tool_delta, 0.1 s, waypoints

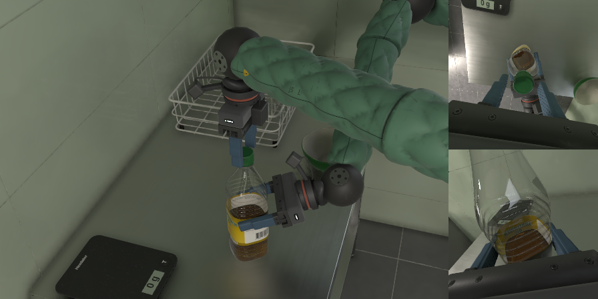R -8 803 824, -96 27 -2, -2 0 100, 78. L -1 645 824, 0 100 0, 41 0 91, 54. Camera 1783, -4 61 79, 100 6 0

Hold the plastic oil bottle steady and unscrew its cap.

R500500500500500500496 L500500506500500500500
